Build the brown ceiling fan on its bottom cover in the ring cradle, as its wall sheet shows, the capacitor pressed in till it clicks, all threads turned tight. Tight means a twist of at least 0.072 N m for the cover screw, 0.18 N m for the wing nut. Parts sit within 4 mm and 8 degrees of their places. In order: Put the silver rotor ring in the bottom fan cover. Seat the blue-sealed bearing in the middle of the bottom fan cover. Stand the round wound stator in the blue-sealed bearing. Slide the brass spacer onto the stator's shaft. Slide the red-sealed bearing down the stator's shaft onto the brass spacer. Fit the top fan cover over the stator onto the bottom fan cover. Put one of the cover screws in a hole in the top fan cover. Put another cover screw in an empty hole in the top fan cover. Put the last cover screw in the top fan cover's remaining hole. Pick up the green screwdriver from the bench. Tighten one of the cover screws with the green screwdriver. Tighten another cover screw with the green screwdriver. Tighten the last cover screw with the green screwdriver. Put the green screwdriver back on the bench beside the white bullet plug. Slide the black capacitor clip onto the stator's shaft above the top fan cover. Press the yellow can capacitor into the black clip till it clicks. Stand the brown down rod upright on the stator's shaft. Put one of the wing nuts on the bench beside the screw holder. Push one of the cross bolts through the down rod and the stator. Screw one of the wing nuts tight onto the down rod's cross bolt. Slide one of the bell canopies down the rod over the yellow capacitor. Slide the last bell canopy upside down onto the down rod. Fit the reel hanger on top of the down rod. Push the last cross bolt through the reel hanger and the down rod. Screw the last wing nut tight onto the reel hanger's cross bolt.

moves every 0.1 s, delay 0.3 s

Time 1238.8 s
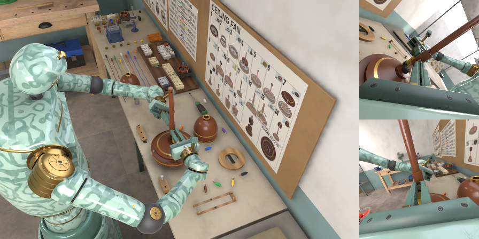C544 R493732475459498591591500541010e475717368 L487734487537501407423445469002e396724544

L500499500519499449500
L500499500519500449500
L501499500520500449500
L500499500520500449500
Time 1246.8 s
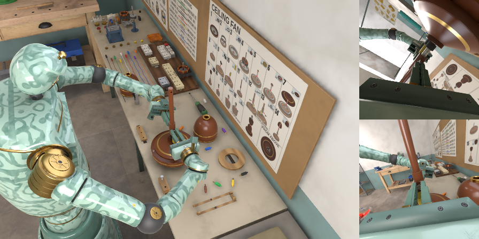C544 R493732475459498591591500541010e475717368 L488734487537501407589528535002e399713550

R499500499 L499499499520500446500
L499499499520500446500
L499499500520500446500
L499499500520500446500e499507494
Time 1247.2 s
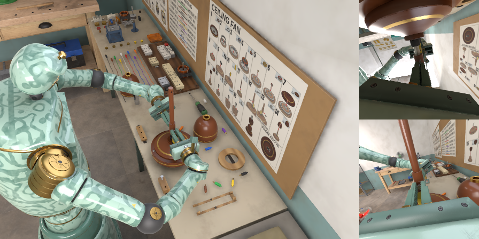C544 R493732475459498591591500541010e475717368 L488734487537501407579448531002e397718548

L499499500520501446500
L499499500521500446500
L499500500521500446500
L500500500521500446500
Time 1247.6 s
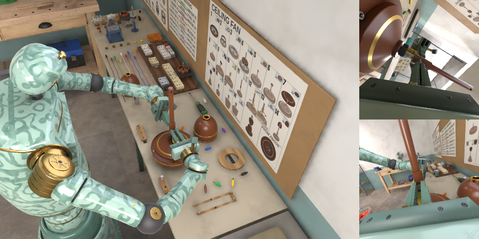C544 R493732475459498591591500541010e475717368 L488734487537501407508400503002e396722545

L500500500520500447500
L500500500520500447500
L500499500520500448500
L500499500515500460500
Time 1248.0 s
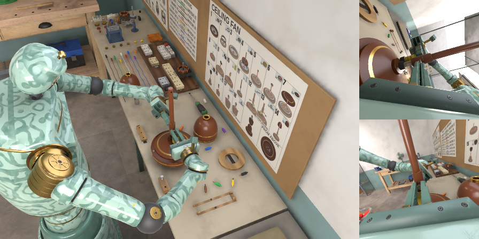C544 R493732475459498591591500541010e475717368 L488734487537501407445420477002e395725543

L500499501510500473500
L500499501507500479500
L500499500507499481500
L500499500507499481500
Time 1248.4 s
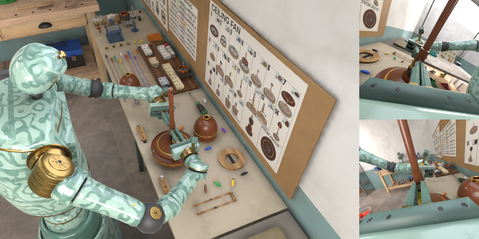C544 R493732475459498591591500541010e475717368 L488734487537501407409482464002e395727540

L499499500507500481500
L500499501507500481500
L500499501507500481500
L500499500507500481500
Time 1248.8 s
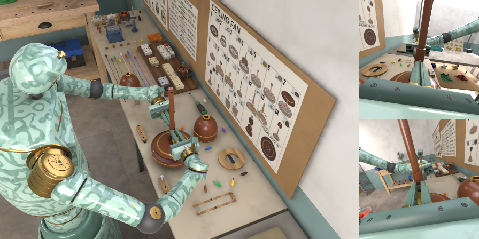C544 R493732475459498591591500541010e475717368 L488734487537501407408512463002e395728539

L500499500506500481500
L500499500506500481500
L500499501507500481500
L499499500507500481500
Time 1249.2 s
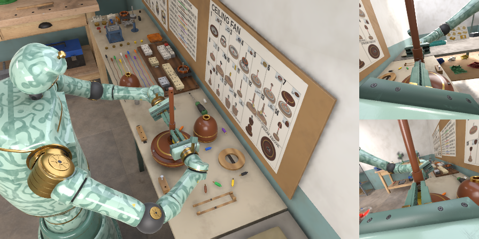C544 R493732475459498591591500541010e475717368 L488734487537501407415541466002e395729539

L499499500507500482500
L499499500505500486500
L500499501503500491500
L500499501502500493500
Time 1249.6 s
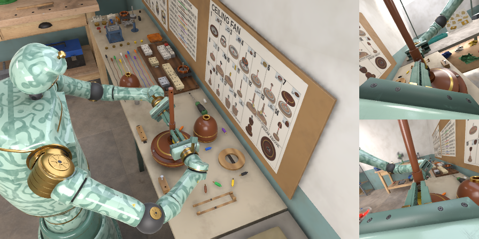C544 R493732475459498591591500541010e475717368 L488734487537500407429565472002e395730538

L500499501502500493500
L499499500502500493500
L499499500503500494500
L499499500503500494500
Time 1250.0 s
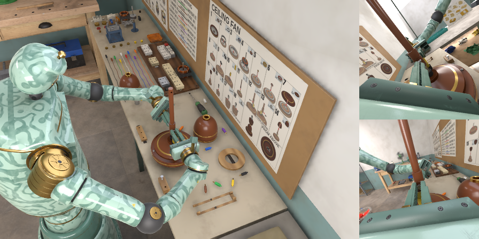C544 R493732475459498591591500541010e475717368 L488734487537500407440577476002e395730537

L500499501502500493500
L500499501502500493500
L500499501502500493500
L499498500503500493500
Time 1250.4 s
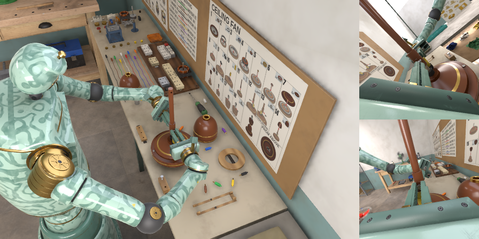C544 R493732475459498591591499541010e475717368 L488734487537501407447582479002e395730537

L499499500502500494500e500505494
R499499500500500500500 L500499500500500500500e500500500
hold
L499500500499500502500
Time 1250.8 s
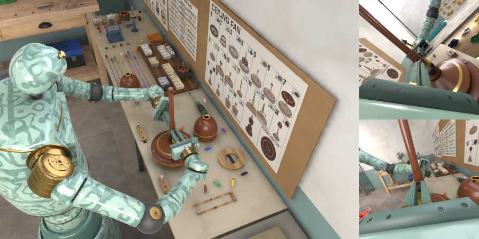C544 R493732475459498591591499541010e475717368 L488734487537500407455588482002e395730537

R499499500
hold
L499500500500500500539
hold
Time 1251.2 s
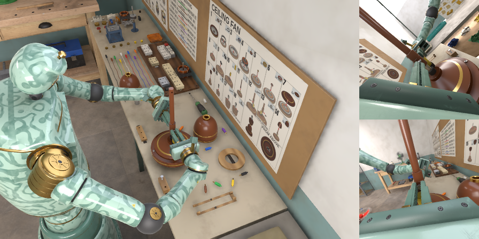C544 R493732475459498591591500541010e475717368 L488734487537500407455588482002e395731537

L500499500
hold
hold
hold
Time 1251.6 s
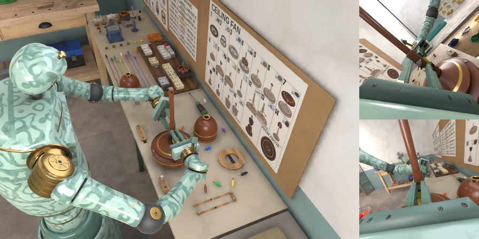C544 R493732475459498591591500541010e475717368 L488734487537500407455588482041e395731537

L499500500499500502500
L499500500493500517500
L499500500486500536500
L499499499482500547500
L499499499480500550500
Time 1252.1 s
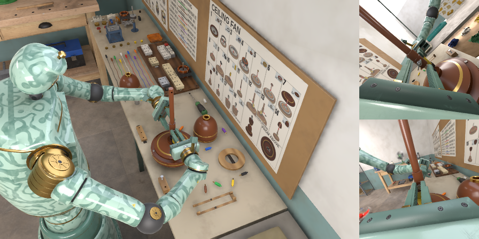C544 R493732475459498591591500541010e475717368 L488734487537500407452586481041e395730537

L498500499480500550500
L498500500480500550500
L498500500480500551500
L499499500480500551500
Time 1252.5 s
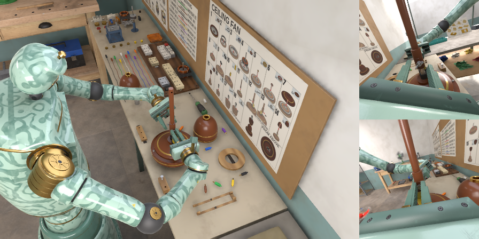C544 R493732475459499591591500541010e475717368 L488734486537500407415540466041e395729538

L499499500480500550500
L499499499480500550500
L499499500480500550500
L499499500480500551500
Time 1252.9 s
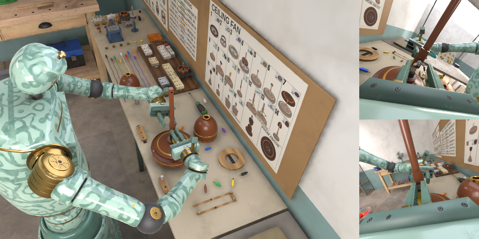C544 R493732475459499591591500541010e475717368 L488734486537501407414463465041e395727541

L499499500480501551500
L499498499480501550500
L499498500480500550500
L499499500481500549500
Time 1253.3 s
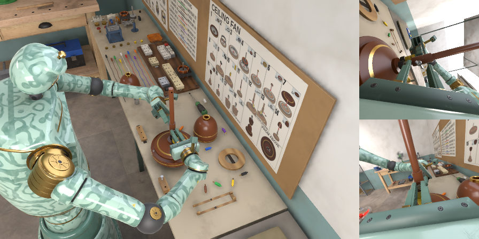C544 R493732475459499591591500541010e475717368 L487734486537500407472405488041e396724543

L500499500487500534500
L500500500495500515500
hold
hold
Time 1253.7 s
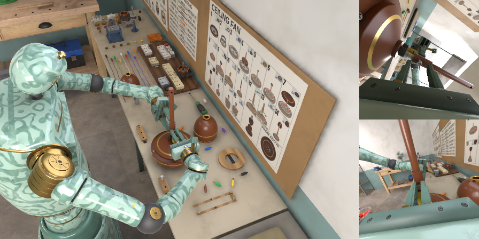C544 R493732475459499591591499541010e475717368 L487734486537500407533407514041e396722545

L499499499500500499460
hold
hold
hold
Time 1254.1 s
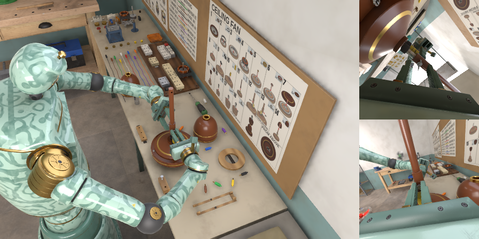C544 R493732475459499591591500541010e475717368 L488734487537501407546413518041e396721546

hold
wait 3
L499499500502500494500
L499500500505500488500
L499500500506500484500
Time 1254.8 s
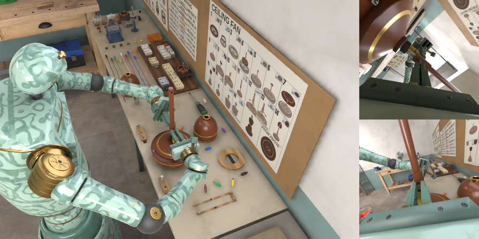C544 R493732475459499591591500541010e475717368 L488734486537500407545412518002e396721546

L499500500506500485500
L499499500504500490500
hold
hold
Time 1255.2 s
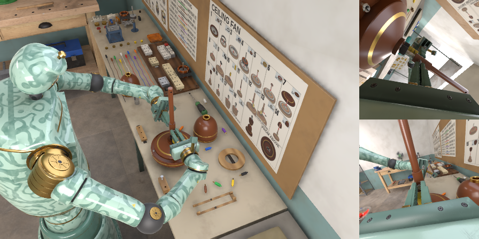C544 R493732475459498591591499541010e475717368 L488734486537500407533406513002e396722545

L499499500503500493500
L499499500505500487500
L499500500506500484500
L499499500506501483500
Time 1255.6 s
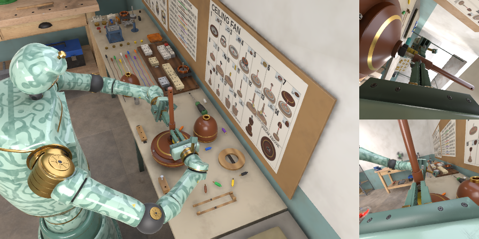C544 R493732475459498591591499541010e475717368 L487734486538500407525404510002e396722545

L499499500507501483500
L499499500506500484500
L499499500504500490500
hold
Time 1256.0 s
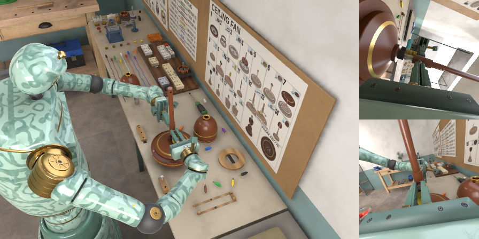C544 R493732475459498591591499541010e475717368 L487734486537500407505400502002e396723544

hold
L499499500502500493500
L499499500505500486500
L499499500506501483500
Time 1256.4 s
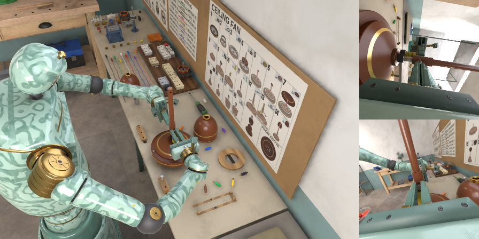C544 R493732475459498591591499541010e475717368 L488734486537501407492400496002e395724544

L499499500507501483500
L499499500507500483500
L499499500506500484500
L499499500504500490500
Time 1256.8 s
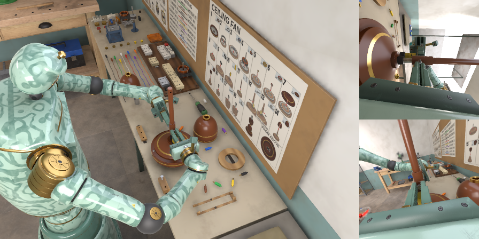C544 R493732475459498591591499541010e475717368 L487734486537500407477403491002e395724543

hold
hold
L499499500500501498539
hold
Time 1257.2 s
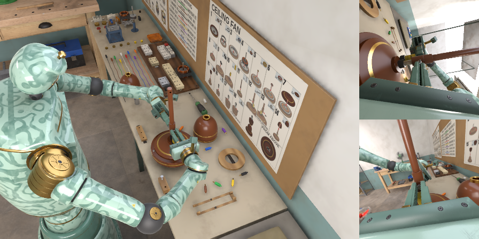C544 R493732475459498591591499541010e475717368 L487734486538501407460410483002e395725543

hold
hold
L500500500500500500500
hold
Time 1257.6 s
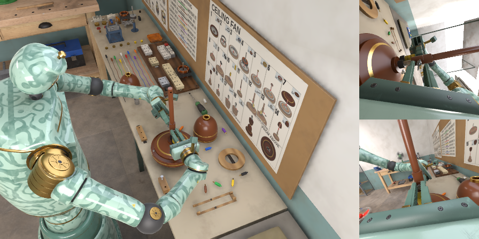C544 R493732475459498591591500541010e475717368 L487734486537500407458411483039e395725543

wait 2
L495499510
L491499520
L489500525
L490500522
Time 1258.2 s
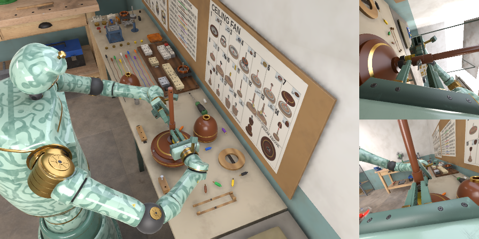C544 R493732475459498591591500541010e475717368 L488734486537500407458411483041e396725542

Re498504501 L494500513
Re495508502
R499500500500501500500 L499499501
R497501501500506500500e491510492 L498499505
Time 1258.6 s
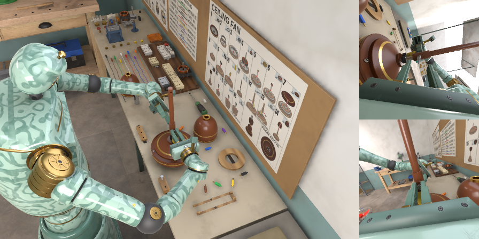C544 R493732475459498591591500541010e475717368 L484734495537500407458411483041e392724546

R495502501499511500500 L496499509
R494502501499517500500 L496499507
R494502501500520500500
R494502500500521500500
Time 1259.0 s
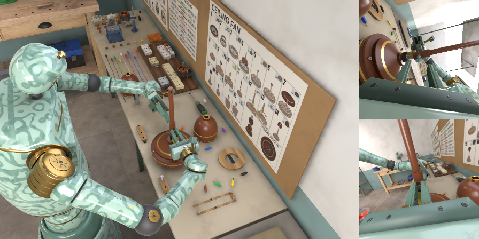C544 R493732475462499593593500538010e472720367 L483734497537500407458411483041e391723547

R494502501500521500500 L500500500
R494502501499522500500
R495502501499522501500
R495502501500521501500
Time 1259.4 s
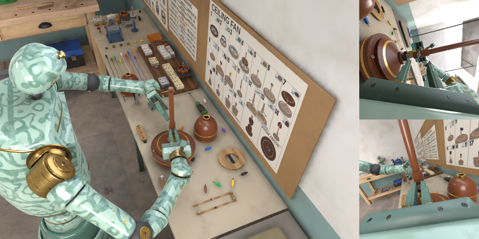C544 R492733475493499600600499507010e463727355 L482734499537500407458411483041e391723547

R495501502500521501500
R495501502500522501500
R495501502500522501500
R495501502500522501500
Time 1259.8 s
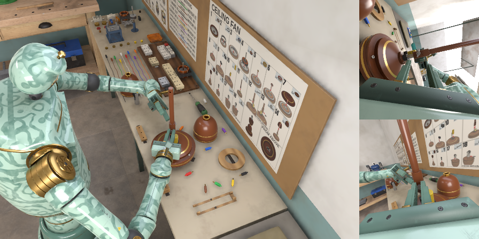C544 R491733475522499598598499478010e459730353 L482734499537500407458411483041e391723547

R496501502499522501500
R496501503499522501500
R496501503500522501500
R497500502500522500500
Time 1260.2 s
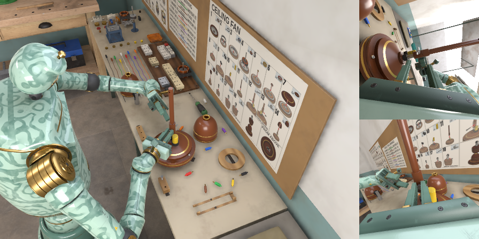C544 R490733475552498585585500448010e452737357 L482734499537500407458411483041e391723547

R497500503500522500500
R498500503500522501500
R498500503500522501500
R498500502500519501500
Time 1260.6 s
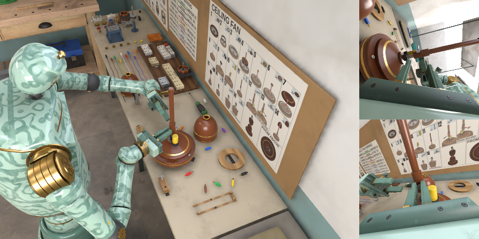C544 R489733476577499564564500423010e439747371 L482734499537500407458411483041e391723547

R498500502500515500500
R499500501500511500500
R499500501500508501500
hold
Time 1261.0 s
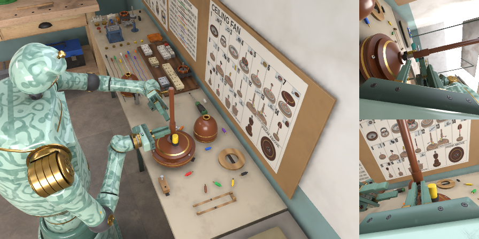C544 R488733477592499538539500408010e426752387 L482734499537500407458411483041e391723547

R499500500500502500500
hold
hold
R499500500500500501520
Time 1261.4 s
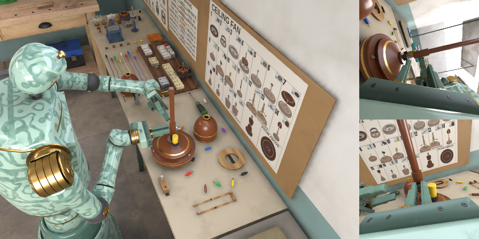C544 R488733477596499527527500404010e422751394 L482734499537500407458411483041e391723547

hold
R500499500500500500500
R500499500
hold
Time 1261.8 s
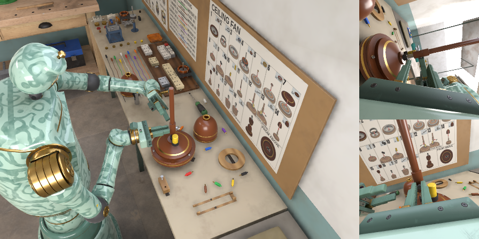C544 R488734478596499527527500404025e421751395 L482734499537500407458411483041e391723547

hold
R488500496500500500515
R477500491500498500500
R476502482500490500500
R482504475500480500500
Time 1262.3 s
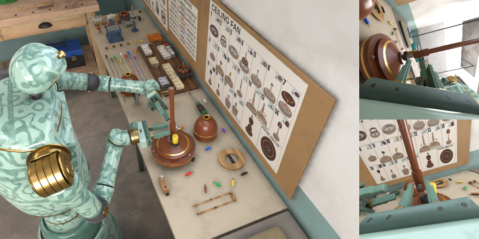C544 R487734477596499527527500404033e421751395 L482734499537500407458411483041e391723547

R493506473500472500500
R502505477501468499500
R508505483501466499500
R511506487500466499500
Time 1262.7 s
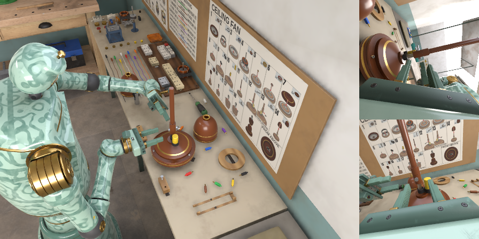C544 R478735470589500545545500411045e420753380 L482734499537500407458411483041e391723547

R513506489500466499500
R514504491500467499500
R514504494500470500500
R513506495498474500500e485510501
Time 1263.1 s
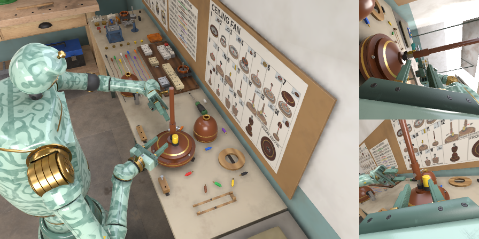C544 R482737463559499580580500441045e441741350 L482734499537500407458411483041e391723547

R512508495498477500500e489514511
R515505499500475500500e509506519
R518504503500474500500e527497526
R517502505500477500500
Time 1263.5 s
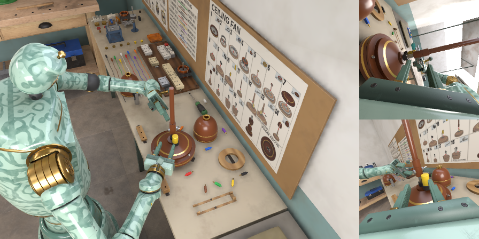C544 R487739461523500597597500477045e444735342 L482734499537500407458411483041e391723547

R513501505500483500500
R509501504500488500500
R507501503499491500500
hold
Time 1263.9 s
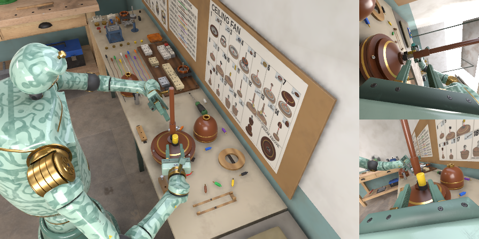C544 R494741461490499599599500510045e451735351 L483734499537500407458411483041e391723547

R501500501
hold
hold
hold
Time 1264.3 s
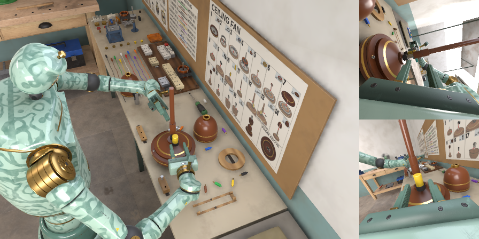C544 R497741462479500598598500521045e458733358 L482734499537500407458411483041e391723547

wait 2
R512499503497503500511
R525498508494507500500
R539497516489511501500
R546498525484515501500
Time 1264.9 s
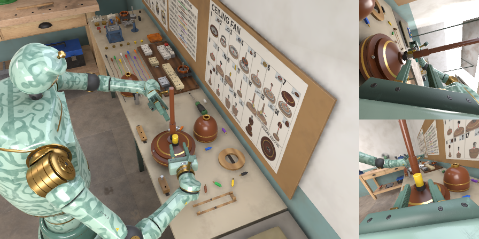C544 R497741463480501598598501520048e458733358 L482734499537500407458411483041e391723547

R547497535481519501500
R542496543480522502500
R532495546481522501500e532460533
R521494546483520500500e526463538
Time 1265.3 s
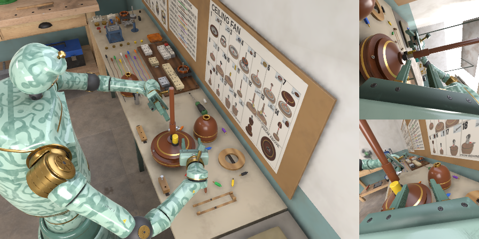C544 R514741471497518598600504502056e465727363 L482734499537500407458411483041e391723547

R512494540487516500500
R505495533490512500500
R501497524493509500500
R499498518495507500500
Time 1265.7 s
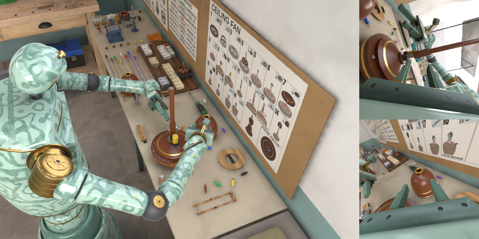C544 R526739489523541588596503473056e478713376 L482734499537500407458411483041e391723547

R499499510496505500500
R499499504
R499499501
hold
